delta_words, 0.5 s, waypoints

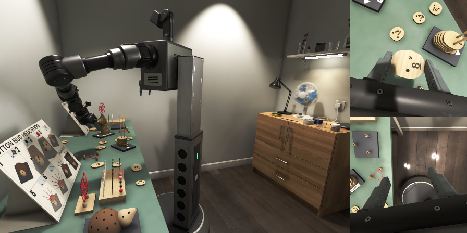R -268 159 1628, -13 97 22, 85 0 52, 72. L -510 329 1108, 20 81 55, 94 1 -35, 60. Base. Camera 480, 0 22 98, 100 -2 0

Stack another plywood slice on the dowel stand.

R right 0 L right 131 up 47 away 33 cw 17 tipright 1 close 10 B500500500
